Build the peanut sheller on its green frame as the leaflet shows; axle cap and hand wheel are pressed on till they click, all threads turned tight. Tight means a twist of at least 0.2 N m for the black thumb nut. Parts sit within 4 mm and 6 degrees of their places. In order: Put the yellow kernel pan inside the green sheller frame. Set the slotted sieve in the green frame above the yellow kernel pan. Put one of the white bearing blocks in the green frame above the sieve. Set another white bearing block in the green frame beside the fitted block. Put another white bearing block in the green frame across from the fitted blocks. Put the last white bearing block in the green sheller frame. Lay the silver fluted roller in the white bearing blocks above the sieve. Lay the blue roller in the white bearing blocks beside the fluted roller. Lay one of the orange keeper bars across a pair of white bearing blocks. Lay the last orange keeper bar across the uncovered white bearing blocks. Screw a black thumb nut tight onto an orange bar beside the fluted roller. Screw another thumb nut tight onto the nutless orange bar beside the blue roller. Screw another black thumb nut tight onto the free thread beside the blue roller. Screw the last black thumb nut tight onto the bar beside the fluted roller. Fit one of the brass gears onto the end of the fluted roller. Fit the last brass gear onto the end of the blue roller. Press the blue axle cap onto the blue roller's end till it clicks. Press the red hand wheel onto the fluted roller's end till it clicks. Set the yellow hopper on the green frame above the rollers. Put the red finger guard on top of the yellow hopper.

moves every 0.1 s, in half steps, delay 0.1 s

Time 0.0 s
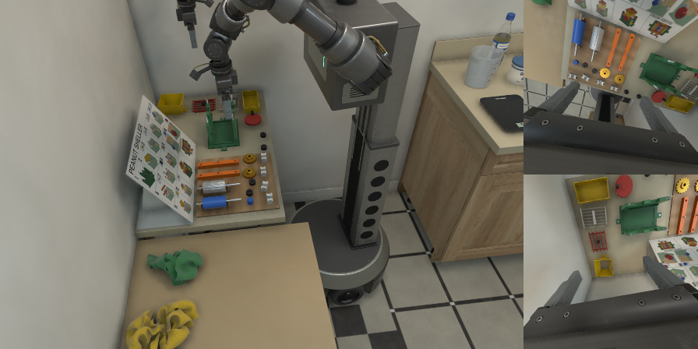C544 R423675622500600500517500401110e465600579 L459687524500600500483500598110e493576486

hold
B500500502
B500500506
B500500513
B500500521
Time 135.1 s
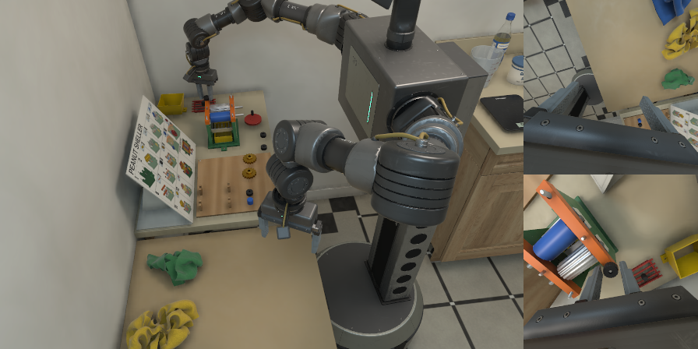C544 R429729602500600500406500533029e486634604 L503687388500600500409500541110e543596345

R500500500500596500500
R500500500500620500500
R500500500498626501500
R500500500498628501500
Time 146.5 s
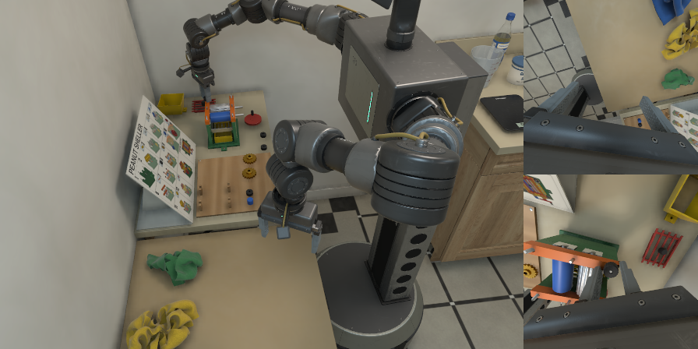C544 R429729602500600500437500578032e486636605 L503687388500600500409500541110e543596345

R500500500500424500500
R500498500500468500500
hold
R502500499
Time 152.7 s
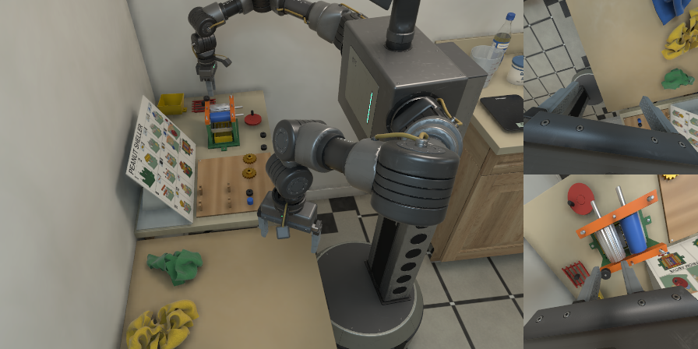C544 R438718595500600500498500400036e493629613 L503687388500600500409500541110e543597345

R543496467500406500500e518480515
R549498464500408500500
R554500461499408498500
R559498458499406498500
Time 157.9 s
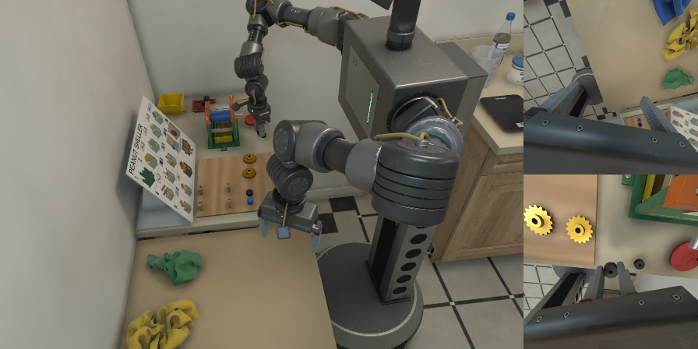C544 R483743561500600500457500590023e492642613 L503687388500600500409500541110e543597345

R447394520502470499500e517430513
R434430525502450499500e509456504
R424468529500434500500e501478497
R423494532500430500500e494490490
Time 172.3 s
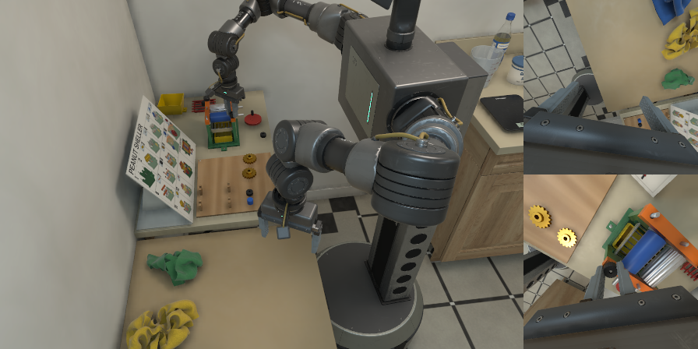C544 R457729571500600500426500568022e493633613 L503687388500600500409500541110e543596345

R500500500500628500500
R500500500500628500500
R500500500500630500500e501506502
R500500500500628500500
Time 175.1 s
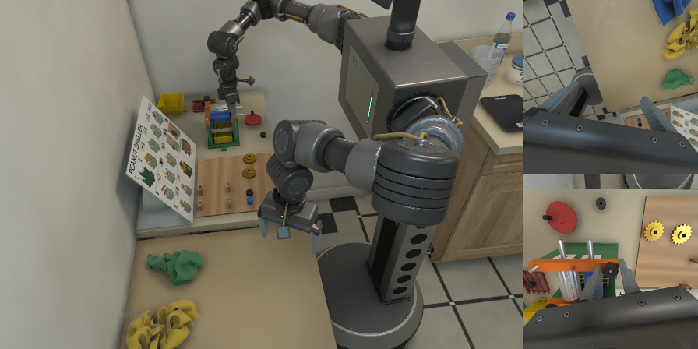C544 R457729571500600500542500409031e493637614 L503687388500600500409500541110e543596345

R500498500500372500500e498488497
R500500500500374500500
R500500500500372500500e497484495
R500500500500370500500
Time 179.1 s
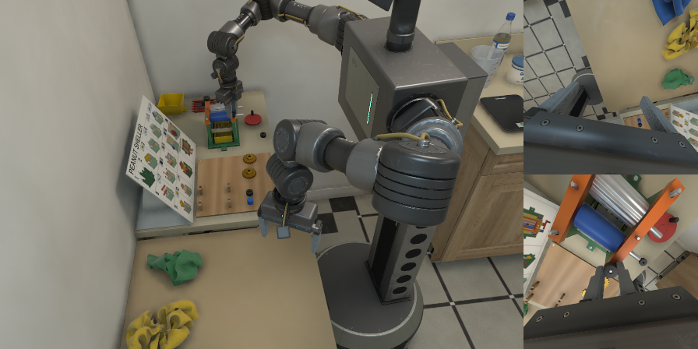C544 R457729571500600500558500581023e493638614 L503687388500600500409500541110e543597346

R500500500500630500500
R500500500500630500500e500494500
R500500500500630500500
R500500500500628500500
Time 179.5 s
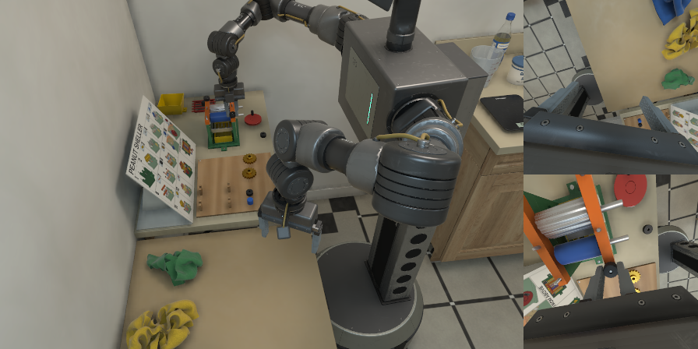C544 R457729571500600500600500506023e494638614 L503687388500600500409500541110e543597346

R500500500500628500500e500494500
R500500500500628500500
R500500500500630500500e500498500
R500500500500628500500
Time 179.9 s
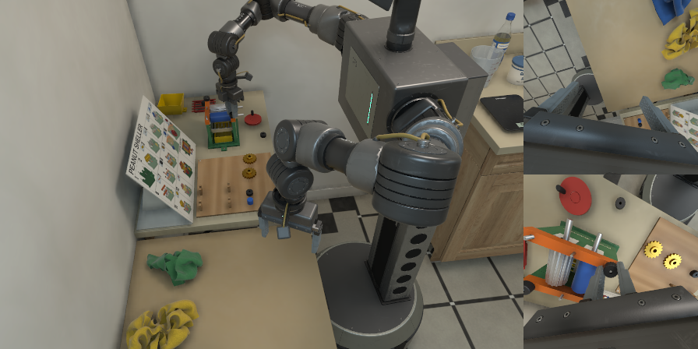C544 R457729571500600500558500419023e494637614 L503687388500600500409500541110e543597346

R500500500500628500500
R500500500500620500500e500502500
R500500500500580500500
hold
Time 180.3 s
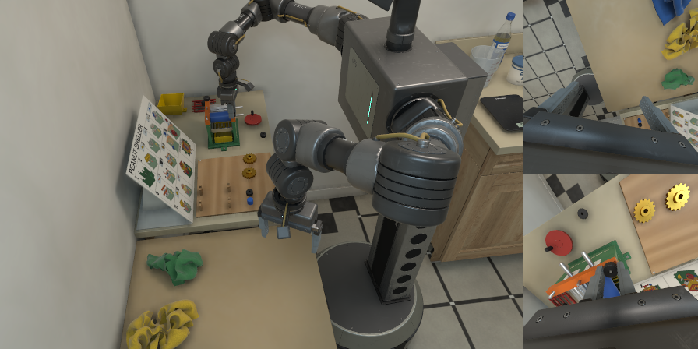C544 R457729571500600500485500401023e494639614 L503687388500600500409500541110e543597346

R500500500500506500500
hold
hold
R500500500500492500510
R500500500500478500508
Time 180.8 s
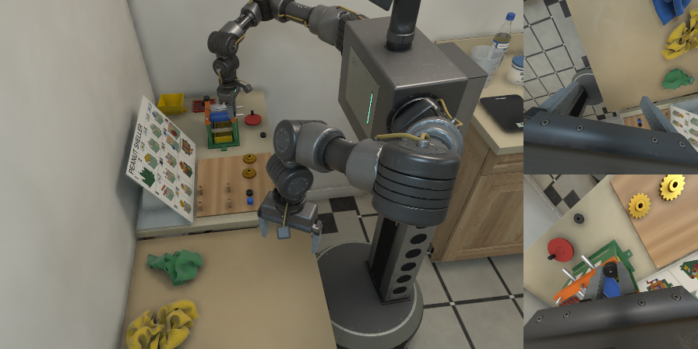C544 R457729571500600500472500404023e494639614 L503687388500600500409500541110e543597346

R500500500500438500500
R500500500500400500500
R500498500500376500500
R500498500500370500500e498488497
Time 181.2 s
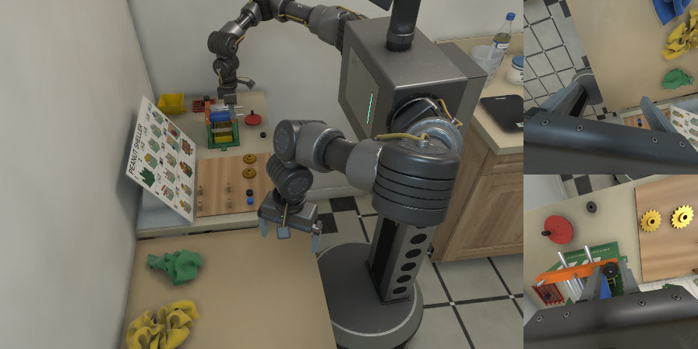C544 R457729571500600500521500402031e494638614 L503687388500600500409500541110e543597346

R500500500500372500500
R500500500500372500500
R500500500500372500500e496490493
R500500500501370502500
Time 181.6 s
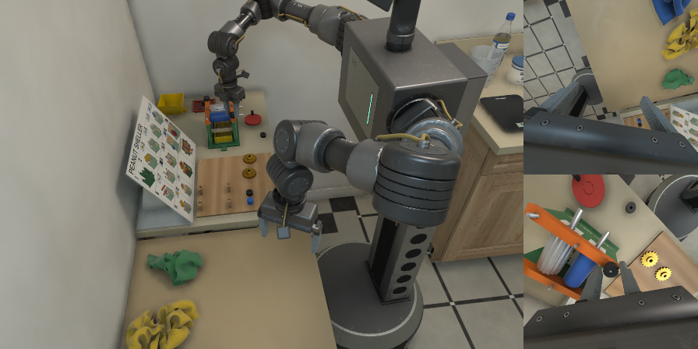C544 R457729571500600500589500455031e493637614 L503687388500600500409500541110e543597346

R500500500501372502500
R500498500500372500500e498486497
R500498500500372500500
R500500500500372500500
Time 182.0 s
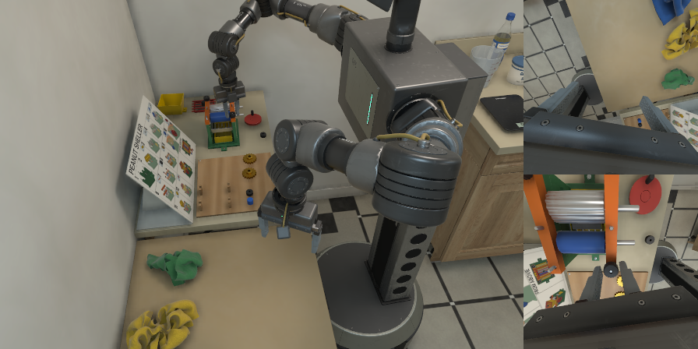C544 R457729571500600500595500531031e493634613 L503687388500600500409500541110e543597346

R502500499500372500500e497488495
R500500500500370500500
R500500500500370500500
R500500500500370500500
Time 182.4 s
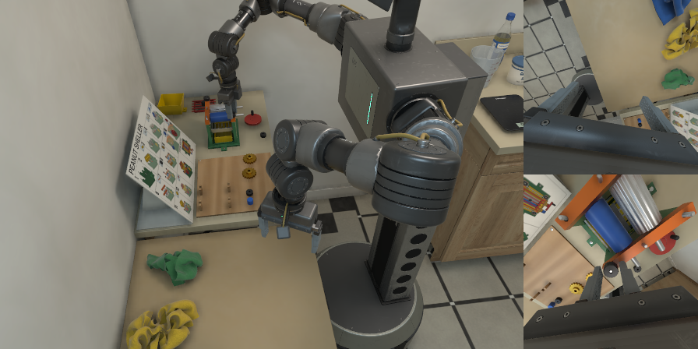C544 R457729571500600500525500597031e492632612 L503687388500600500409500541110e543597346

R500498500500372500500
R501500502500370500500
R502500499500370500500
R502500499500372500500
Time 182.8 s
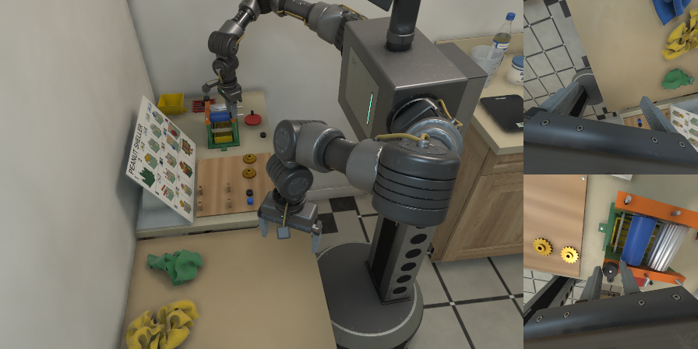C544 R457729571500600500440500580031e492631612 L503687388500600500409500541110e543597346

R500500500500372500500e503508505
R500500500500372500500
R500500500500370500500
R500498500500378500500
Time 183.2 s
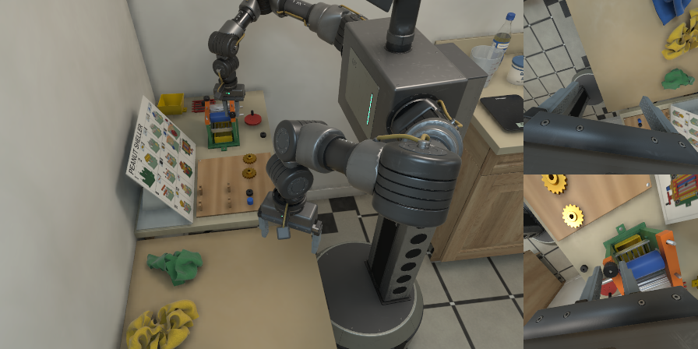C544 R457729571500600500400500504031e492631612 L503687388500600500409500541110e543597346

R500500500500420500500
hold
R500500500500494500500
hold
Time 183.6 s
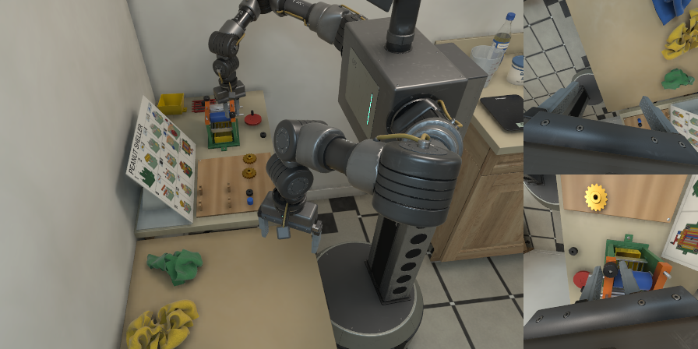C544 R457729571500600500409500458031e492631611 L503687388500600500409500541110e543597346

hold
R500500500500508500469
R500500500500522500500
R500500500500562500500
R500500500500600500500
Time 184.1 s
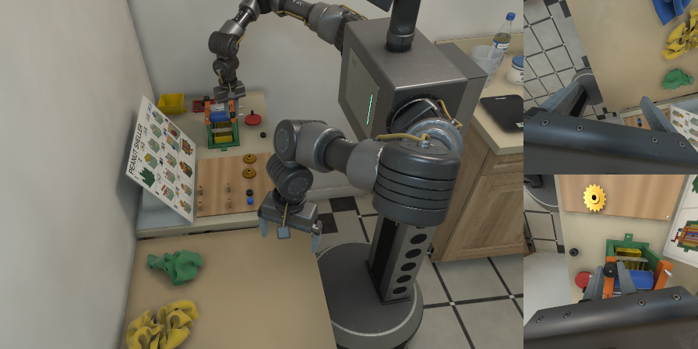C544 R457729571500600500407500464024e492631612 L503687388500600500409500541110e543597346

R500500500498624501500e503508505
R500500500498630501500
R500500500500630500500
R500500500500630500500
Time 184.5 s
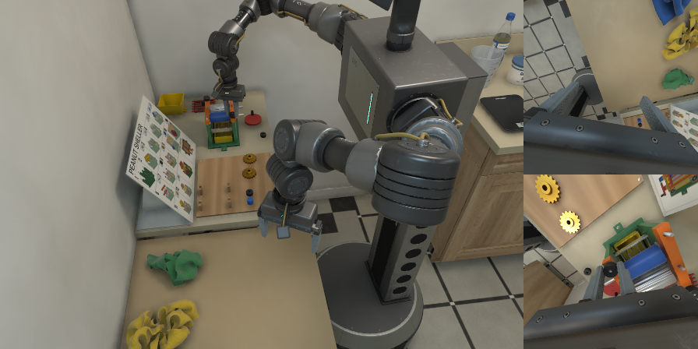C544 R457729571500600500408500539024e493633612 L503687388500600500409500541110e543597346

R500500500500630500500e503508505
R500500500500630500500
R500500500500628500500
R500500500500626500500
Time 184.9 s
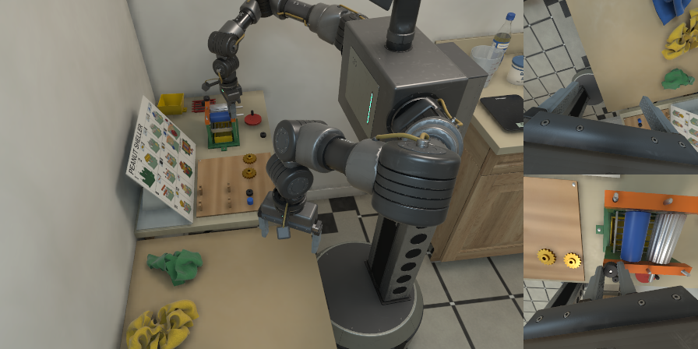C544 R457729571500600500474500597024e493635613 L503687388500600500409500541110e543597346

R500500500500626500500e501506502
R500500500500628500500
R500500500500628500500
R500500500500630500500
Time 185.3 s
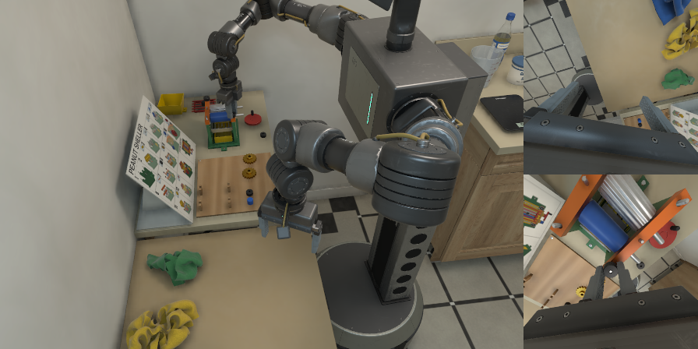C544 R457729571500600500548500588024e493637614 L503687388500600500409500541110e543597346

R500500500500628500500e501506502
R500500500500630500500e498490497
R500500500500628500500
R500500500500630500500e500498500
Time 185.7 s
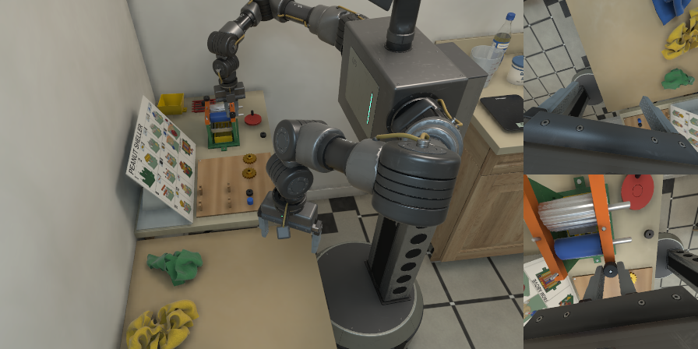C544 R457730571500600500600500506024e493638614 L503687388500600500409500541110e543597346

R500500500500628500500
R500500500500628500500e500498500
R500500500500630500500e498490497
R500500500500628500500
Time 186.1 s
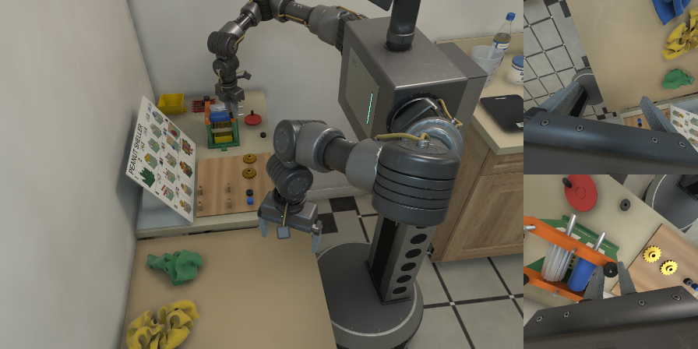C544 R457730571500600500567500426024e494638614 L503687388500600500409500541110e543597346

R500500500500628500500
R500500500500622500500
R500500500500580500500e500504500
R500500500500534500500
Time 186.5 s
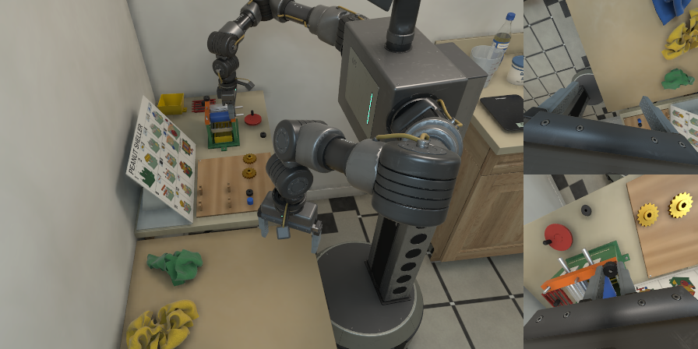C544 R457730571500600500486500401023e494639614 L503687388500600500409500541110e543597346

hold
hold
hold
R500500500500502500512
hold
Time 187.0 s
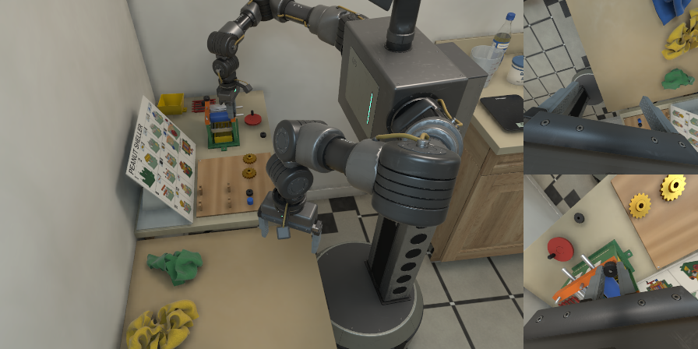C544 R457730571500600500472500404022e493638614 L503687388500600500409500541110e543597346

hold
hold
hold
hold
R505476501500500500503
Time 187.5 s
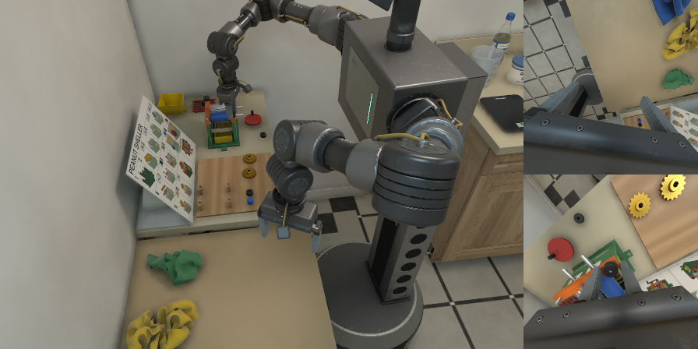C544 R457730571500600500472500404034e493638614 L503687388500600500409500541110e543597346

R514456503500496500500e512466509
R534456510500472500500e525462522
R556474516500444500500e536474532
R573490522500424500500e545492541
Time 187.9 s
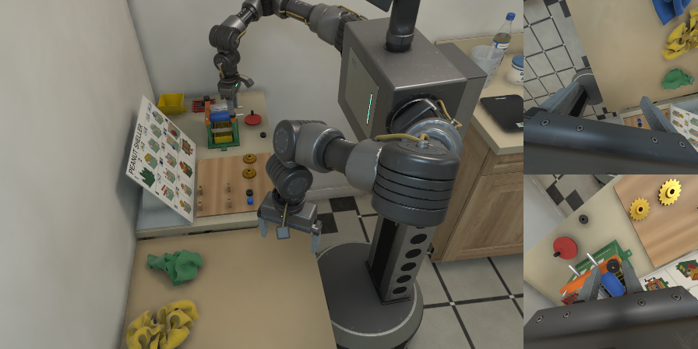C544 R460723572500600500478500402037e496634616 L503687388500600500409500541110e543597346

R578508526500418500500e551506542
R575538525500428500500
R566568521500444500500
R553592515501462497500
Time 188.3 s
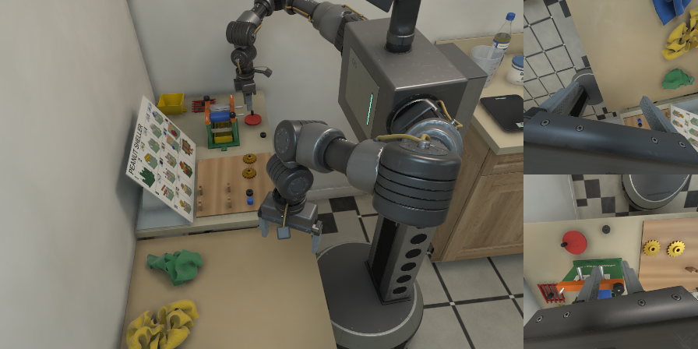C544 R475725577499600500530500405037e506635624 L503687388500600500409500541110e543597346

R540602513501472497500
R526594508500480500500
R520580507500482500500
R516560504500486500500
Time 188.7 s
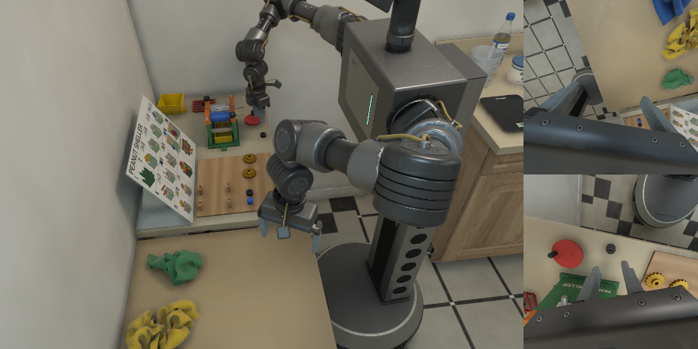C544 R484744579500600500551500414037e507644626 L503687388500600500409500541110e544597346

R511544503498490501500
R503524501
hold
hold
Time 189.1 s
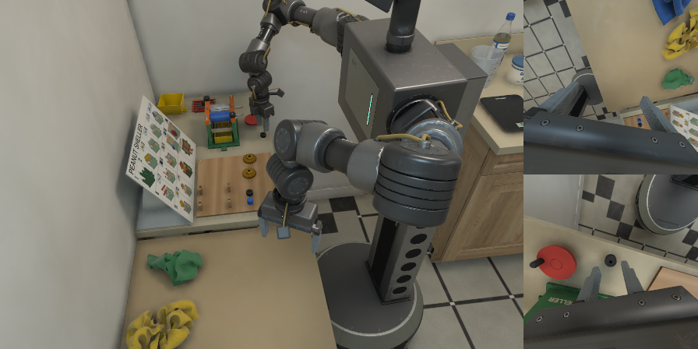C544 R486754580500600500557500418037e507649626 L503687388500600500409500541110e543597346

hold
R502514499
R502528499
R500538500
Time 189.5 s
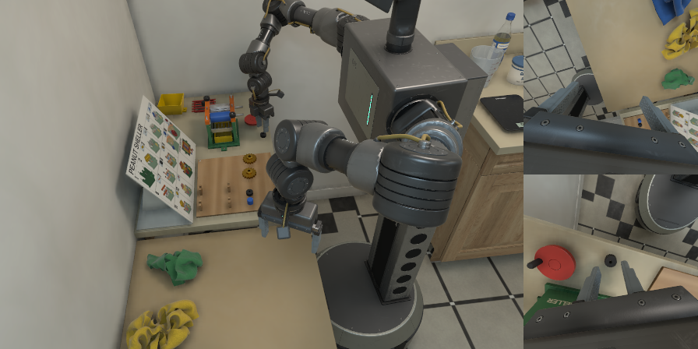C544 R486755580500600500557500418037e507650625 L503687388500600500409500541110e543597346

R498536501
R500532500
R502524499
R502514499
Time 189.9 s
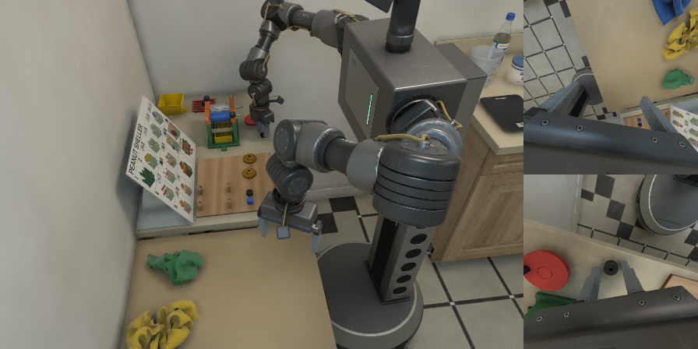C544 R486763580500600500557500418037e506654624 L503687388500600500409500541110e543597346

hold
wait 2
R500500500500500500463
hold
hold
